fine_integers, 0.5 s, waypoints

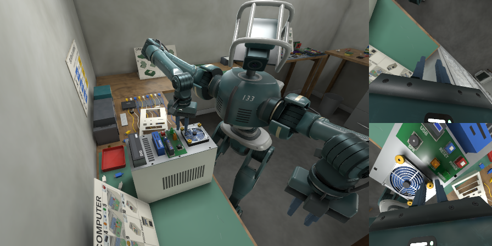R 340 -94 273, 0 0 -100, 59 -81 0, 23. L 400 390 326, 0 0 -100, -14 99 0, 27. Base. Camera 754 350 759, -55 -57 -60, -73 68 2
34018,-9412,27338,29889,9666,-28,2293,39997,38967,32567,2199,-31308,26,2654,0,0,0

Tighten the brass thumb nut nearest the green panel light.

34012,-9384,27329,21047,23397,-16,2293,40050,38979,32576,2322,-31329,6,2654,-2,1,0
